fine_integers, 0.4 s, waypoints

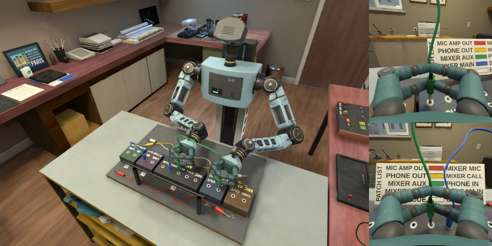R 666 -2 142, 100 -1 -2, -1 -100 2, 0, tips 19 -4 107, 19 6 107, -19 11 107, -19 -12 107. L 671 179 136, 98 -18 -3, -18 -98 2, 0, tips 19 4 107, 19 -6 107, -19 -12 107, -19 12 107. Base. Camera 1132 319 777, -68 -40 -61, -48 88 -4
66649,-238,14172,22312,84,21826,0,1857,-390,10661,1857,596,10705,-1857,1145,10726,-1857,-1218,10717,67100,17886,13577,21496,-1702,20902,0,1857,360,10687,1857,-626,10689,-1857,-1154,10678,-1857,1189,10686,0,0,0

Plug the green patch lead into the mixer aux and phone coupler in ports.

67013,-310,13728,22311,159,21812,0,1857,768,9638,1857,-1157,8956,-1857,-706,9019,-1857,691,9078,67185,17894,13492,21512,-1686,20913,0,1857,-793,9606,1857,1128,8993,-1857,711,9016,-1857,-736,9014,-3,15,0
